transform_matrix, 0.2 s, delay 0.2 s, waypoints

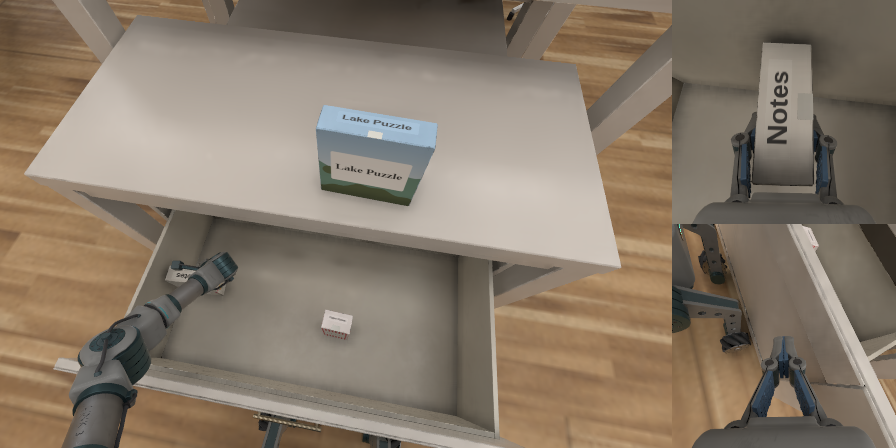R 244 -311 309, 50 61 -61, 86 -31 40, 0. L 573 503 134, -6 65 -76, 100 8 -1, 50. Base. Camera 402 10 1111, 41 7 -91, 17 -98 0
right matrix: -0.049 0.863 0.503 0.244 0.730 -0.313 0.608 -0.311 0.682 0.397 -0.615 0.309; gripper: 0.000
left matrix: -0.056 0.997 -0.060 0.573 0.759 0.081 0.646 0.503 0.648 -0.009 -0.761 0.134; gripper: 0.050
base: 0.000 0.000 0.000

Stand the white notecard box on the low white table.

right matrix: -0.060 0.859 0.508 0.244 0.728 -0.311 0.611 -0.311 0.683 0.407 -0.606 0.309
left matrix: -0.056 0.997 -0.059 0.573 0.760 0.081 0.645 0.503 0.648 -0.009 -0.762 0.134; gripper: 0.046
base: 0.000 -0.001 0.000
